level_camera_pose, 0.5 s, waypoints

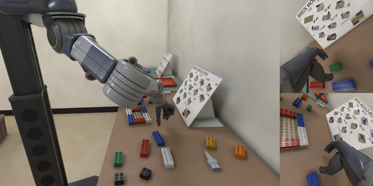R 103 406 749, 0 100 1, 56 0 83, 58, tips 15 10 124, 23 83 125, 6 83 125, -10 40 66, -21 40 59. L 58 357 1138, 0 100 0, -100 0 -4, 58, tips 15 -10 124, 23 -83 125, 6 -83 125, -10 -40 66, -21 -39 59. Base. Camera 465, -1 32 95, 100 3 0
R526601437500600501556500583058t500500500i500500500m500500500r500500500l500500500 L514589534500600500400500496058t500500500i500500500m500500500r500500500l500500500 B500500500

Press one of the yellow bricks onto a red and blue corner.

R550601422500600501593500536058l500500499 Ll500500499
